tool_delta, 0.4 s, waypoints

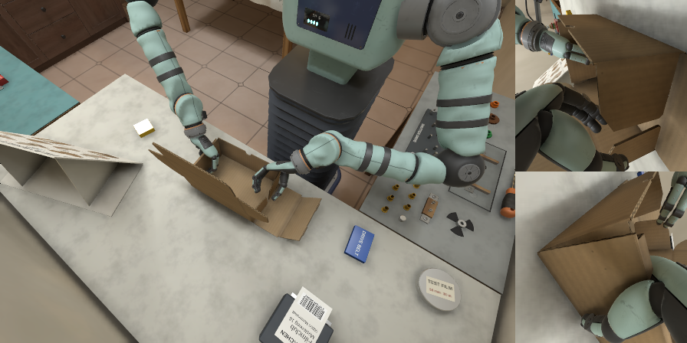R -177 666 395, -28 91 -31, 80 4 -60, 11, tips 13 28 104, 17 51 104, 3 52 105. L 13 606 277, -38 63 -67, 87 -1 -50, 37, tips 13 -15 104, 17 -65 105, 3 -65 105. Base. Camera 684, -2 87 49, 100 2 0

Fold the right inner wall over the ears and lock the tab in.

R503499509499497500489t501506498i500499500m500500500 L521497529500501500501t500500500i500500500m500500500 B500500500
